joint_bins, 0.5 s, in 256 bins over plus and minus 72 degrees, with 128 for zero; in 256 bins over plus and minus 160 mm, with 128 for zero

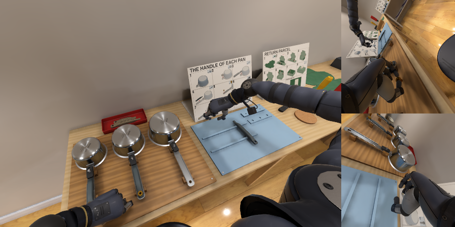R joints 71 80 -90 91 123 -51 -75, 475 -413 873, 7 -2 -100, 40 92 1, 16, tips 17 25 107, 17 69 108, 7 43 74, -10 40 66, -21 40 59. L joints 7 53 -49 139 43 -53 -32, 295 88 821, 31 -6 -95, 1 100 -6, 5, tips 17 -32 107, 18 -59 108, 7 -45 63, -10 -43 56, -22 -42 51. Torso joints 689. Base. Head -23 46. Camera 124 -32 1402, 64 -27 -72, -39 -92 0

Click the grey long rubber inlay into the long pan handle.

116 130 131 96 147 95 68 42 128 128 128 128 128 128 128 128 128 128 128 128 128 128 128 128 128 128 128 128 128 128 0 128 128 128 128 128 128 128 128 128 128 128 128 128 128 128 128 128 128 128 128 128
